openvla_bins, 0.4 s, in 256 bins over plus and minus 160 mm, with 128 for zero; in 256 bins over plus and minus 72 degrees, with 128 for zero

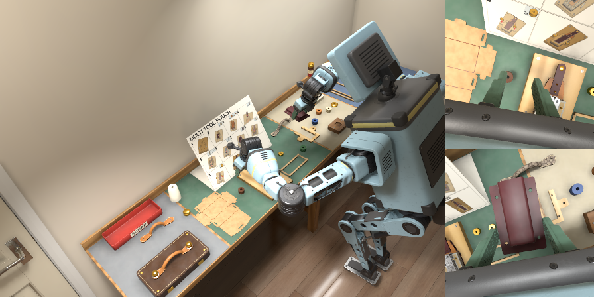R 380 -172 1883, -11 49 87, 81 -46 37, 72. L 85 99 1761, -16 54 83, 67 -56 49, 41. Base. Camera 2213, -11 -72 -68

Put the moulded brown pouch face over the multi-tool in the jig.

128 128 128 128 128 128 155 128 128 128 128 128 128 95 118 183 132
